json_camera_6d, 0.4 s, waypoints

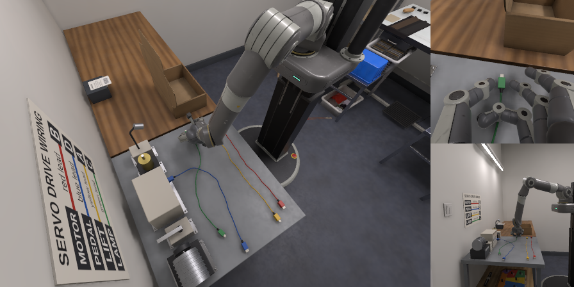R -132 -58 1023, -45 -10 89, 79 -51 34, 28, tips 0 -27 176, 30 54 178, 0 25 179, -30 -25 119. Camera 1669, 1 -54 -84
{"arm": {"position": [-0.132, -0.058, 1.023], "rotation": [-0.420, -0.854, -0.306, 0.791, -0.510, 0.339], "gripper": 0.028, "thumb": [0.000, -0.027, 0.176], "index": [0.030, 0.054, 0.178], "middle": [0.000, 0.025, 0.179], "ring": [-0.030, -0.025, 0.119]}}

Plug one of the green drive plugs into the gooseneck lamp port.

{"arm": {"position": [-0.131, -0.052, 1.033], "rotation": [-0.419, -0.856, -0.302, 0.793, -0.507, 0.337], "gripper": 0.028, "thumb": [0.000, -0.027, 0.176], "index": [0.030, 0.055, 0.179], "middle": [0.000, 0.025, 0.179], "ring": [-0.030, -0.025, 0.119]}}
